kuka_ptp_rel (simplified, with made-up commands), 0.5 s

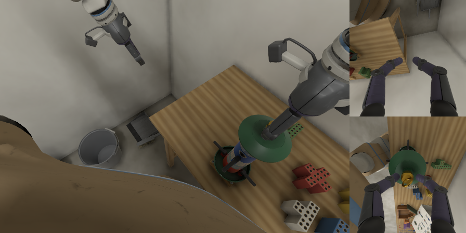R joints 151 5 -121 119 -39 42 -124, 281 -95 314, 0 0 -100, 87 -49 0, 35, tips 0 -26 146, 0 26 147. L joints 121 55 -116 113 -63 9 20, 424 301 232, 26 -22 -94, 64 77 0, 21, tips 0 19 146, 0 -19 146. Torso joints 559. Base. Head 23 60. Camera 79 28 592, 46 20 -87, 39 -92 0

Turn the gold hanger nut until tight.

R: PTP_REL {A1 0.24, A2 -0.29, A3 -0.53, A4 -0.25, A5 0.68, A6 0.28, A7 -8.87}
R: GRIP(7.8)
R: SET_thumb({thumb_x 0.0, thumb_y 8.0, thumb_z -0.7})
R: SET_index({index_x 0.0, index_y -11.9, index_z -2.0})
L: PTP_REL {A1 -0.01, A2 -0.04, A3 0.00, A4 -0.05, A5 0.00, A6 0.02, A7 -0.01}
